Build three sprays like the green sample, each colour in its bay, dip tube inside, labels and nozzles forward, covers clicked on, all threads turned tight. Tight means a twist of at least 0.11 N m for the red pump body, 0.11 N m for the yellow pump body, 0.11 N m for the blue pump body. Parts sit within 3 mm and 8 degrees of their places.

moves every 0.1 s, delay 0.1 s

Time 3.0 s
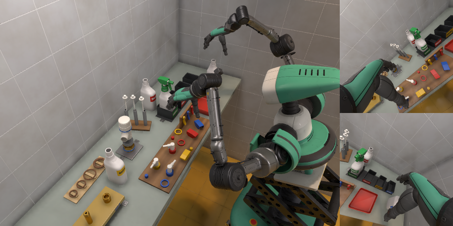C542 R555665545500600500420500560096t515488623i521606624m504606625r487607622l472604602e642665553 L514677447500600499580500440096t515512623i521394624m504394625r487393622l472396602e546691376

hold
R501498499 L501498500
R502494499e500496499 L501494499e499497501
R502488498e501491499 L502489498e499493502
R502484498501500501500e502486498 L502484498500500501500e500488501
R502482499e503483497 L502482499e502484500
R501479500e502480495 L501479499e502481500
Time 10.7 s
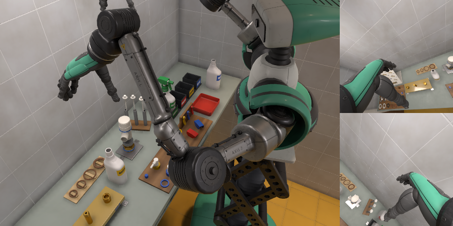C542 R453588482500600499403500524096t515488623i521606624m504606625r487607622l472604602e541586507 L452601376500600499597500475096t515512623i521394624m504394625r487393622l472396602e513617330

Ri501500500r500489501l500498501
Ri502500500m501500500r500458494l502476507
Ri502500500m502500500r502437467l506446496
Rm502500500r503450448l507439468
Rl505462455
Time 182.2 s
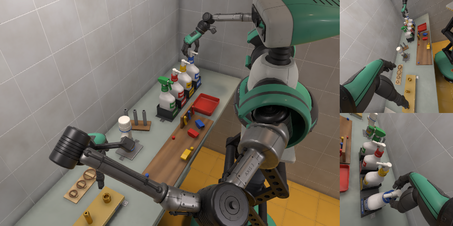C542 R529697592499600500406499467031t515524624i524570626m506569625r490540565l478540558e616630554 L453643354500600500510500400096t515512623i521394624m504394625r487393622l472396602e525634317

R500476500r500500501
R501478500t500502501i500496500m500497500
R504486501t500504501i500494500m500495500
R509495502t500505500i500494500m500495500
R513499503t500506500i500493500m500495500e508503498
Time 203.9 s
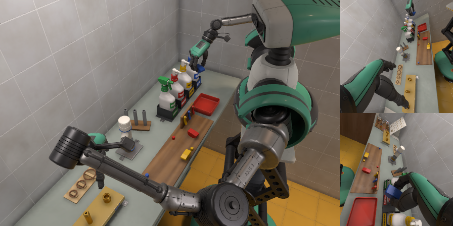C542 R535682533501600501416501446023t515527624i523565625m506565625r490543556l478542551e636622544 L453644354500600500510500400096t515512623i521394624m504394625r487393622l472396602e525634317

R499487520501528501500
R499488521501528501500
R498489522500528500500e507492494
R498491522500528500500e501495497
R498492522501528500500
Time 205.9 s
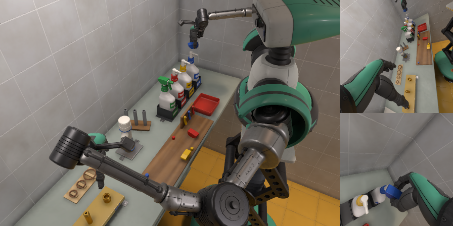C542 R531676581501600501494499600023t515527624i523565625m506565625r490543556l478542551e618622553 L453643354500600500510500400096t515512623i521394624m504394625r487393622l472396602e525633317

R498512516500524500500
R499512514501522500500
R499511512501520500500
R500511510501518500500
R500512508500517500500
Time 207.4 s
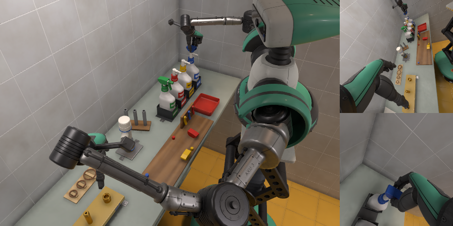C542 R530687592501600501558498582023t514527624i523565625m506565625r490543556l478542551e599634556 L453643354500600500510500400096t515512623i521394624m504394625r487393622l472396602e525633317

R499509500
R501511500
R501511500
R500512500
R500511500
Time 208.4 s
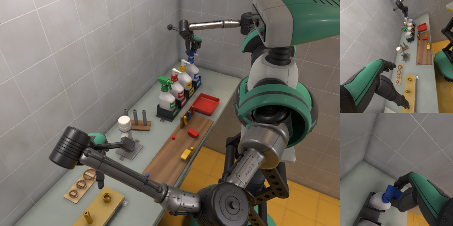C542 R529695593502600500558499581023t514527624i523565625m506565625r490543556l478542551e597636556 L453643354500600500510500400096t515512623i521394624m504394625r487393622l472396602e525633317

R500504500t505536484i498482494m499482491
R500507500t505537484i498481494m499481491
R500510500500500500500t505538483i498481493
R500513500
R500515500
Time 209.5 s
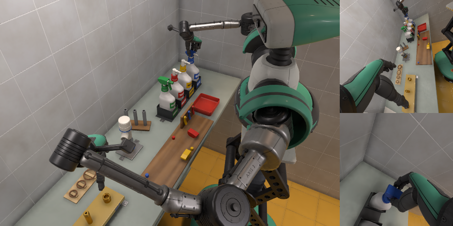C542 R529695592501600501559499581021t514528624i524564625m506564625r490543556l478542551e597637556 L453644353500600501510501400096t515512623i521394624m504394625r487393622l472396602e525633317

R500496500t504531488i497485495m499485493
R500496499500497500500t504530489m499485494
R500497499500494500500
R500498500500492500500t503529489i498485495
R500499500499493500500m499486494
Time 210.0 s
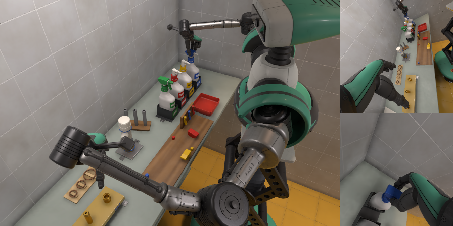C542 R529694593502600500555499584022t515527624i523564625m506565625r490543556l478542551e598636556 L453643354500600500510500400096t515512623i521394624m504394625r487393622l472396602e525633317

R500500500499496500500i498486496
Rt503529490
hold
R500499500
hold
R500499499501499500500
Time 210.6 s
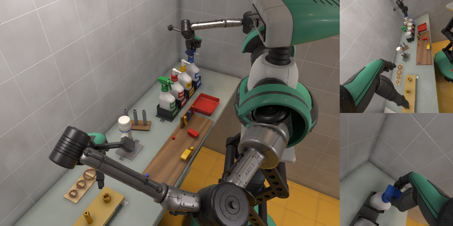C542 R529694593502600499549500587022t515527624i523565626m506565625r490543556l478542551e600635556 L453643354500600500510500400096t515512623i521394624m504394625r487393622l472396602e525633317

R499500498
R500502499501499500500
R500503500
hold
hold
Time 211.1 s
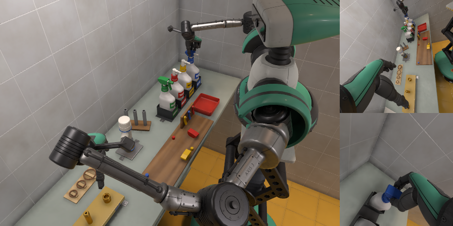C542 R529695592502600501548498588022t515528624i523565626m506565625r490543556l478542551e600635556 L453643354500600500510500400096t515512623i521394624m504394625r487393622l472396602e525633317

hold
R500500499t501515496i500493498m500493497
R500501499t499500500i500499500m500499500
Rt500499500i500501500m500501500
R500498500t500499500i499502500m500502500
R500486500t500499500i500503500m500502500
R500471501t500498500i500503500m500503500
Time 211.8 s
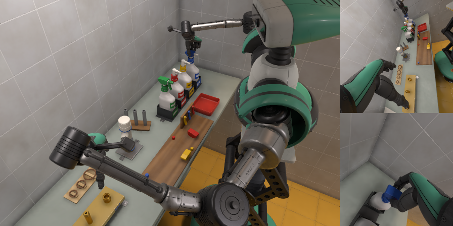C542 R529694592502600501548498588027t514525625i523567626m506567626r490543556l478542551e600635556 L453643354500600500510500400096t515512623i521394624m504394625r487393622l472396602e525633317

R500458500t500494500i500506500m500507500r500499502l501498502
R500452499t501495500m500506500r500498506l500499503
R500450499t501497500i500504500r500499505l501498505
R500452500r500499503l500499503
R500465500r500500502
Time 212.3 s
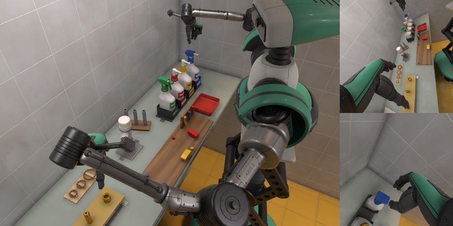C542 R529671592502600501548498588039t515520625i523573626m506574626r490541561l478540555e600632556 L453643354500600500510500400096t515512623i521394624m504394625r487393622l472396602e525633317

R500480500r500500502l500500502e497494500 Le500500499
R500487500r500500502e499490500 Le500500499
R500487500r500500502e499488500 Le500500499
R500488500t500501500r500500502l500500502e499489500 Le500500499
R500487500e499489500 Le500500499
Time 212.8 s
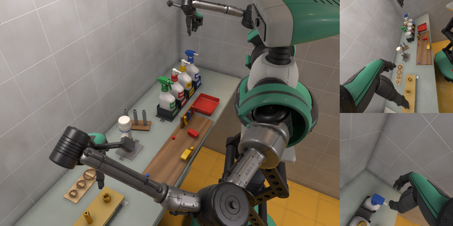C542 R529661592502600501548498588039t515520625i523574626m506574626r490541564l478540558e599628557 L453643354500600500510500400096t515512623i521394624m504394625r487393622l472396602e525633317

R499487500l501500501e499488499 Le500500499
R499486500r500499501e499487499 Le500500499
R500482500l501499501e499484498
R501477500e500481497
R501474500e499479497
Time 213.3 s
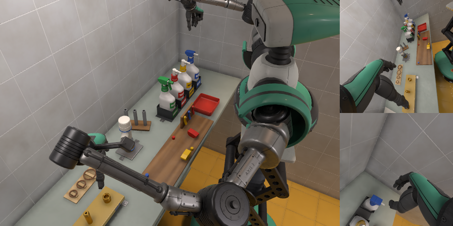C542 R529652592502600501548498588038t515520625i523574626m506574626r490540566l479539559e599622556 L453643354500600500510500400096t515512623i521394624m504394625r487393622l472396602e525633317

R501473500e499479496
R500463500e497471494
R500455500e496466491
R500450500e495463488
R499453501e492468488
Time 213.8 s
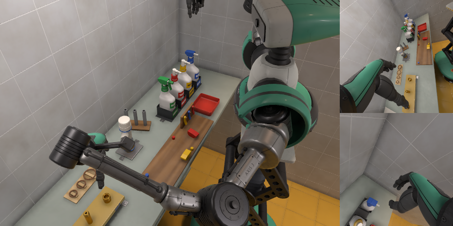C542 R529636592502600501548498588038t515520625i523574626m506574626r490540566l479539560e597608553 L453643354500600500510500400096t515512623i521394624m504394625r487393622l472396602e525633317

R498470501e494481492
R499489500
hold
hold
hold
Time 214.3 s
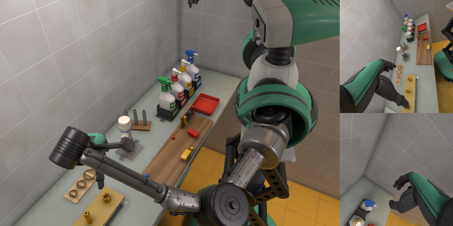C542 R528623592502600501548498588038t515520625i523574626m506574626r490540566l479539560e595599550 L453643354500600500510500400096t515512623i521394624m504394625r487393622l472396602e525633317

hold
hold
R498500499499499500500
R497501498499498500500
R495501497499497500500
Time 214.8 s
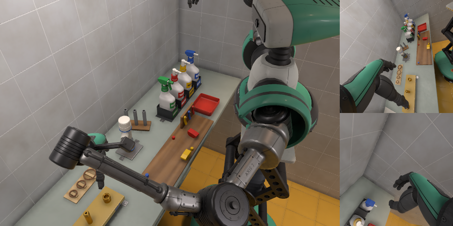C542 R528623592502600501548498588038t515520625i523574626m506574626r490540566l479539560e595599550 L453643354500600500510500400096t515512623i521394624m504394625r487393622l472396602e525633317

R493502496499495500500
R491502494498493500500e496504502
R489502493498492500500e495505502
R487503492497491500500e495505502
R485503490497490500500e494503501
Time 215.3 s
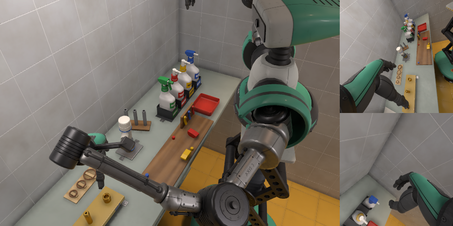C542 R523624589503600498537501593038t515520625i523574626m506574626r490540566l479539560e594600550 L453644354500600500510500400096t515512623i521394624m504394625r487393622l472396602e525633317

R483504488497488500500e494505502
R482504487496487500500e494507502
R482504487496486501500e494507502
R481505485496485501500e494508502
R481505484496484501500e493509503
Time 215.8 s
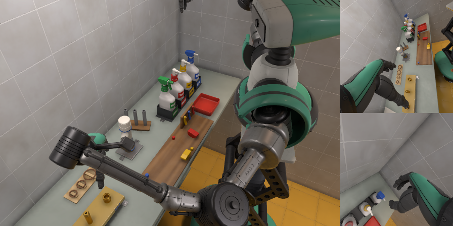C542 R514627582504600492514508599038t515520625i523574626m506574626r490540566l479539560e590602551 L453644354500600500510500400096t515512623i521394624m504394625r487393622l472396602e525633317

R481504484496483501500e493509503
R481504483496482501500e492511503
R481505482495481501500e493510502
R482505482495480502500e495512503
R483503483496480503500e496513503
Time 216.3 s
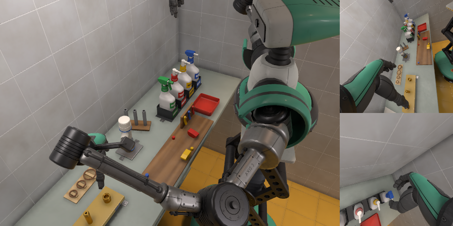C542 R503629573506599485481516597038t515520625i523574626m506574626r490540566l479539560e586607553 L453644354500600500510500400096t515512623i521394624m504394625r487393622l472396602e525633317

R485503484497480503500e496514503
R485502484497480504500e496515503
R486500484497480505500e497515503
R488499486497480505500e499515503
R491499489498480506500e500517503
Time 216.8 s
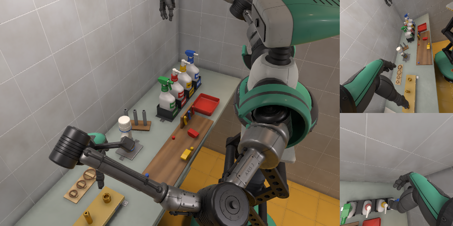C542 R495630564506598482446518582038t515520625i523574626m506574626r490540566l479539560e583615554 L453643354500600500510500400096t515512623i521394624m504394625r487393622l472396602e525633317

R492496491499480507500e503516503
R494496493500481508500e503517503
R495493496501481509500e504513502
R498493499502482509500e505515502 Le498505502
R500490501503483509500e505517502 Le499503501
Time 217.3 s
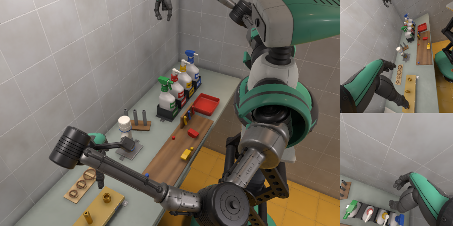C542 R491629561499599483419509557038t515520625i523574626m506574626r490540566l479539560e584622555 L453644354500600500510500400096t515512623i521394624m504394625r487393622l472396602e525633317

R501488503504484510500e507513502 Le500497500
R504489506506485511500e510514501
R506486509507487511500e511513501 Le501498499
R508485511508488511500e510513501 Le502497499
R509482513510489512500e511512500
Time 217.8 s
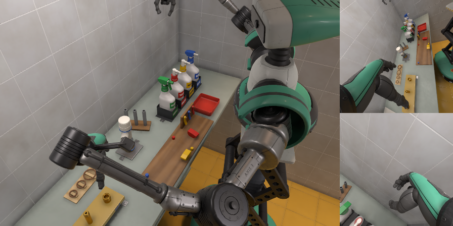C542 R492623564485598491406488533038t515520625i523574626m506574626r490540566l479539560e588630556 L453644354500600500510500400096t515512623i521394624m504394625r487393622l472396602e525634317

R510482513511490512500e512511500
R509480511512491512500e510509500
R506481508511491512500e506513499
R500484502510491514500e500519498
R492490496508490518500e495528496
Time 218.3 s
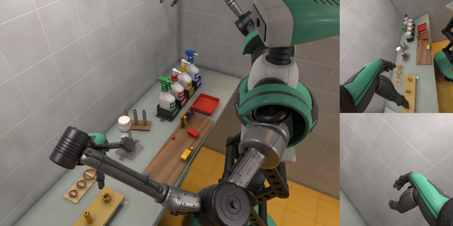C542 R496613570463593506408463510038t515520625i523574626m506574626r490540566l479539560e593636556 L453643354500600500510500400096t515512623i521394624m504394625r487393622l472396602e525633317

R485500492504489522500e490543491
R483511493500489524500
R487523496498491523500
R495535500498494519500e502557473
R503543502498497514500e514549473
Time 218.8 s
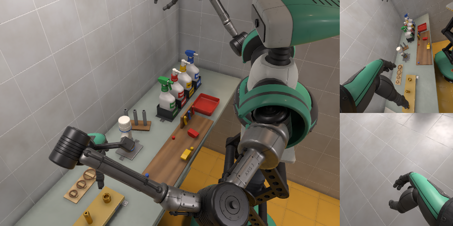C542 R488617567429571501429429494038t515520625i523574626m506574626r490540566l479539560e589660550 L453643354500600500510500400096t515512623i521394624m504394625r487393622l472396602e525633317

R511547502499499508500e522539474
R516549500501500504500e527531476
R519547499502500501500e531524478
R521546498503500499500e533519479
R524542499503501499500e535513480
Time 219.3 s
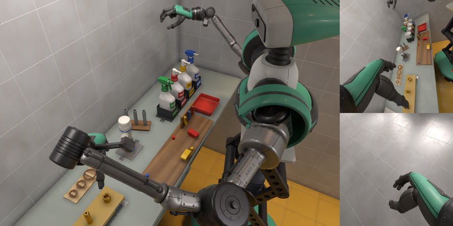C542 R494639568422562501438422493038t515520625i523574626m506574626r490540566l479539560e601680536 L453643354500600500510500400096t515512623i521394624m504394625r487393622l472396602e525633317

R526539500503502498500e536509479
R528536501504502498500e535506480
R529532501504503498500e535503480
R530529501504503497500e534500481
R530525502504504497500e533497482
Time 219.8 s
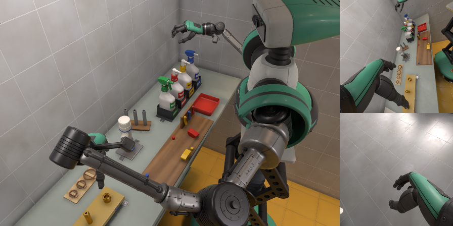C542 R510661568424564509435424490038t515520625i523574626m506574626r490540566l479539560e619685524 L453644354500600500510500400096t515512623i521394624m504394625r487393622l472396602e525633317

R530523502505504497500e531494482
R529520502505504497500e529493483
R528516502505503496500e527491484
R527515503504503496500e525490486
R525512502504503496500e523489486
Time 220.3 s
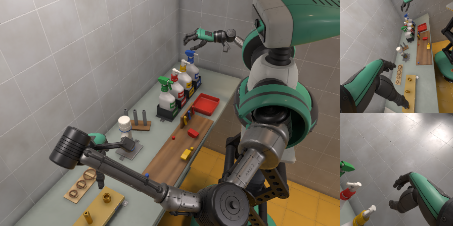C542 R526672570429567520430429488038t515520625i523574626m506574626r490540566l479539560e636683514 L453643354500600500510500400096t515512623i521394624m504394625r487393622l472396602e525633317

R523510502504503496500e521489487
R521508502504503497500e518489488
R519507502504503497500e516489489
R517506501504502497500e514490491
R515503501504502497500e512491492
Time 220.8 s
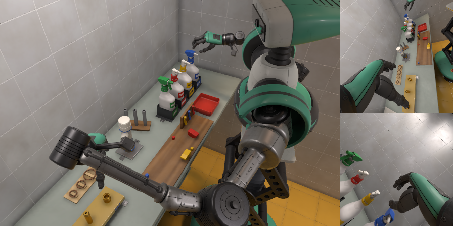C542 R538677571434569530425435487038t515520625i523574626m506574626r490540566l479539560e646677507 L453643354500600500510500400096t515512623i521394624m504394625r487393622l472396602e525633317

R513503501503502497500e510492493
R510502501e508493495
R507502501501501499500e506495496
R505501500501501499500
hold
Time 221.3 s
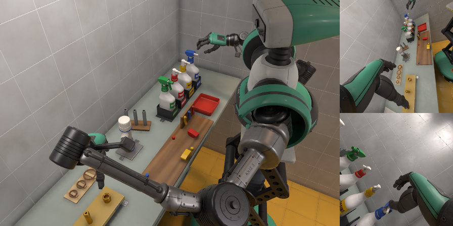C542 R544678571438570534423438486038t515520625i523574626m506574626r490540566l479539560e651673504 L453643354500600500510500400096t515512623i521394624m504394625r487393622l472396602e525633317

hold
hold
R495505486503493496500i501499500m500499500e496505500
R488511471507487491500e494506502
R480514461509482488500e491507508
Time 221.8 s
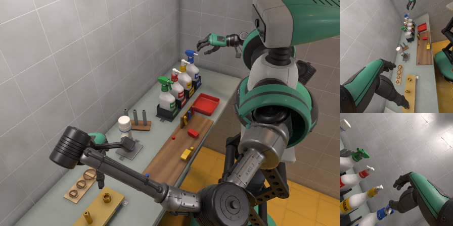C542 R543680567439572533421442479038t515520625i524573626m506573626r490540566l479539560e651673503 L453643354500600500510500400096t515512623i521394624m504394625r487393622l472396602e525633317

R475514456509479486500e492499520
R472513454509477486500
R471513454509476486500
R471513453508475487500
R472513453507475488500
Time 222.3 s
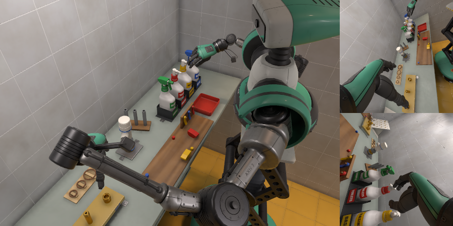C542 R530687546446581524424466444037t515520625i524573626m506573626r490540566l479539560e646671515 L453643354500600500510500400096t515512623i521394624m504394625r487393622l472396602e525633317

R474513452507474489500e470480548
R475514451507474490500e464475549
R477516451506474491500e457470548
R481516453505475492500
R488512465503481494500
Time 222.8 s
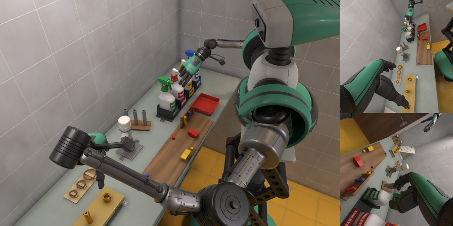C542 R516696517456589511458490410037t515521625i524573626m506573626r490540566l479539560e629659541 L453643354500600500510500400096t515512623i521394624m504394625r487393622l472396602e525633317

R493508478501487497500
R496505483500491498500
R497505484501492498500
R497506486501492498500e478480510
R496506487501492498500e481496505
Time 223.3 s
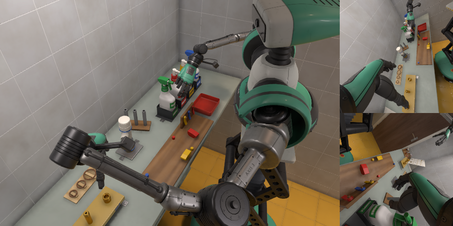C542 R513701505460592505479496402037t515521625i524573626m506573626r490540566l479539560e613645553 L453643354500600500510500400096t515512623i521394624m504394625r487393622l472396602e525633317

R495509480501488497500e482529497
R495515466502481496500e473557487
R495519454502476496500
R497522450503473495500
R500524449503472496500
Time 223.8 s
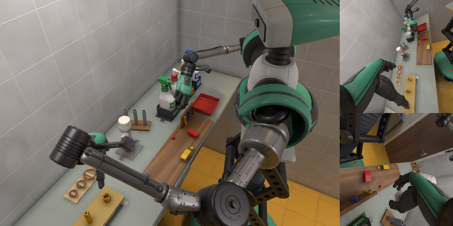C542 R510708489466594496510499401037t515521625i524573626m506573626r490540566l479539560e599661549 L453643354500600500510500400096t515512623i521394624m504394625r487393622l472396602e525633317

R503525450502471497500
R507527452500472497500
R510528454500472498500
R513530456500472499500
R514531458499472499500
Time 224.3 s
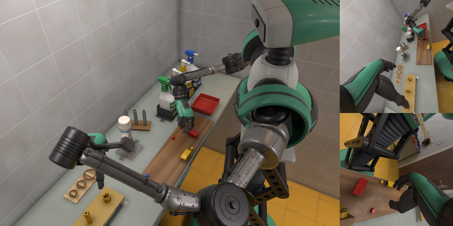C542 R514723462477596483559500420037t515521625i524573626m506573626r490540566l479539560e578679534 L453643354500600500510500400096t515512623i521394624m504394625r487393622l472396602e525633317

R513530464498475500500
R509527473498480501500
R505521483499486501500
R502510493499493500500
R501502499500498500500
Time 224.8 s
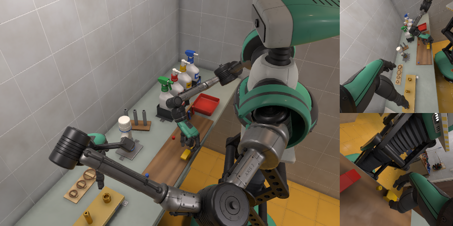C542 R519737447485595474585499447037t515521625i524573626m506573626r490540566l479539560e568686521 L453644354500600500510500400096t515512623i521394624m504394625r487393622l472396602e525633317

hold
hold
R498508497
R496515494
R496518493
